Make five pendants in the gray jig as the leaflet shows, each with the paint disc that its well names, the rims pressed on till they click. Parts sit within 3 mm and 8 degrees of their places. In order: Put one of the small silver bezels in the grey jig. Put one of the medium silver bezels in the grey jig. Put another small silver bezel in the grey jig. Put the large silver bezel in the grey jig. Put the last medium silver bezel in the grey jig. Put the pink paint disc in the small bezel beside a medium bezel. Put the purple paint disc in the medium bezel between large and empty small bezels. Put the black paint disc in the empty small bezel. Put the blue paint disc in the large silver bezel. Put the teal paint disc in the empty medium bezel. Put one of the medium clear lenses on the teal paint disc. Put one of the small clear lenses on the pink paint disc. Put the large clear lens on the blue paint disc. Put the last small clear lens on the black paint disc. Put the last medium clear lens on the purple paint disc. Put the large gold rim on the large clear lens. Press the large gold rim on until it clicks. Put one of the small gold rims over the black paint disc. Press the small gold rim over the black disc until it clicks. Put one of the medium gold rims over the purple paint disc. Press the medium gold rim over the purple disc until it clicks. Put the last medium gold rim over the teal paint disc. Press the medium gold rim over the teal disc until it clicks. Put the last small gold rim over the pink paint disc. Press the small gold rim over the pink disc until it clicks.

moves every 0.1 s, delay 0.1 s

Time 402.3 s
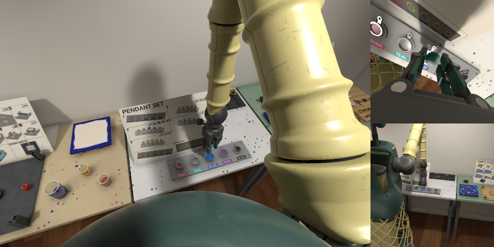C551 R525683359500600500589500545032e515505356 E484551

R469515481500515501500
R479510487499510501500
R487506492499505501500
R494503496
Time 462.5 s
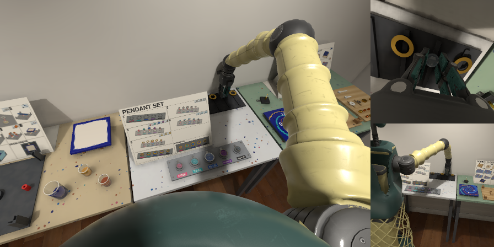C551 R566693471500600500596500527025e579558377 E484551

R496468470
R495475455
R493483447
R493489444e508457484
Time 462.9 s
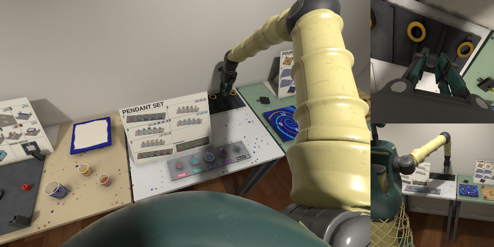C551 R565682460500600501596500527026e583542373 E484551

R493493443e505463485
R493496443e500467487
R492499443e495470489
R492502444e491474491
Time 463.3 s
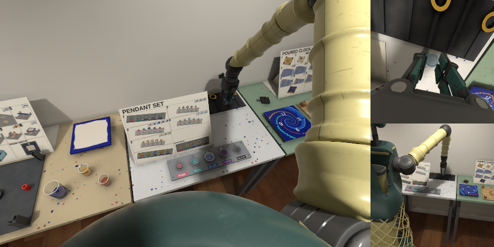C551 R561678434500600501596500527025e583521366 E484551

R492504444e487477492
R492506443e482479493
R493506444e479482495
R493505444e475483496
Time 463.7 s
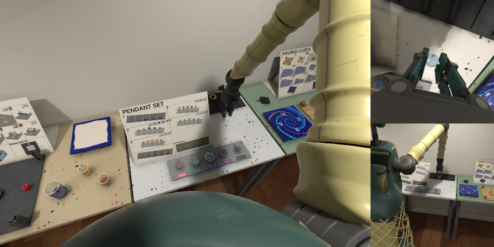C551 R558680413500600500596500527025e578514363 E484551

R492504444e471485497
R492505444
R491507445
R491509446
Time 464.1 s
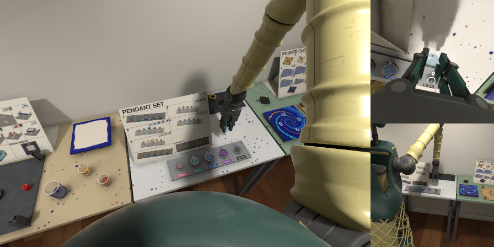C551 R554682389500600500596500527025e565507362 E484551

R492510452
R493510459
R495508471
R497504482
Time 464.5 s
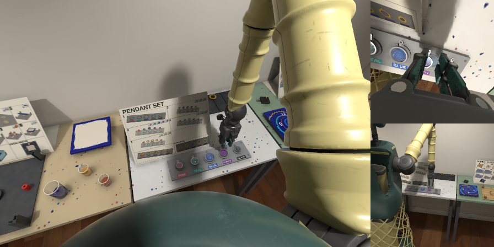C551 R551687366500600500596500527025e543509364 E484551

R499502492
hold
hold
R499499500
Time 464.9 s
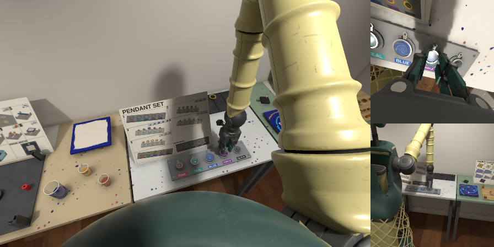C551 R550688364500600500596500527025e542509364 E484551

hold
hold
R500500500
hold
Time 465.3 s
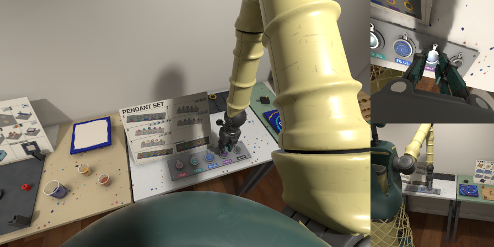C551 R550688364500600500596500527025e542509364 E484551

hold
hold
R500504498
R500509497
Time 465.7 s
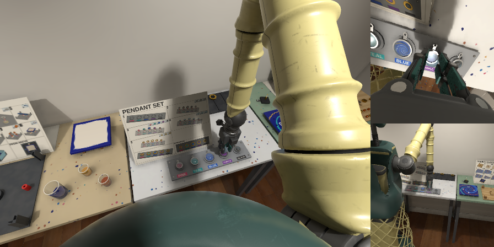C551 R550688364500600500596500527025e542509364 E484551

R500512498
R499511500
R500509500
R500506499
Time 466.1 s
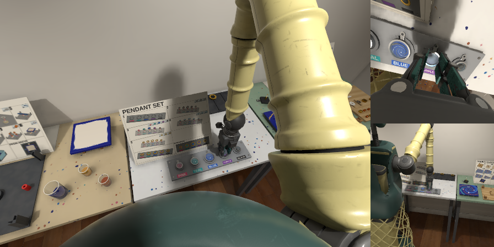C551 R550693363500600500596500528025e539514366 E484551

R500505499
R499505500
R500504500
hold
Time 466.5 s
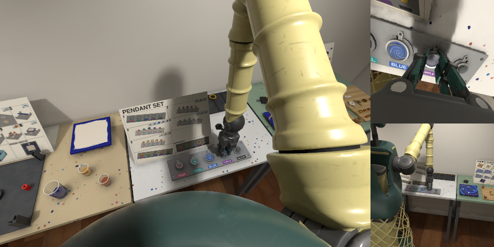C551 R550695363500600500596500528025e538517368 E484551

hold
R500501500
R500500500500500500510
R500500500500500500508
hold
